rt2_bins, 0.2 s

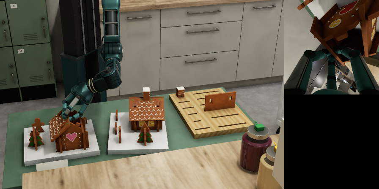R 193 -495 158, -29 -69 -66, 96 -21 -20, 3, tips 0 -7 150, 13 7 153, -6 3 151. Base. Camera 1236 -1546 1030, -47 74 -47, 84 53 -1

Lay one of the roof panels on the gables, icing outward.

0 128 128 128 128 128 128 255 128 118 133 140 134 137 117 134 136 128 128 128
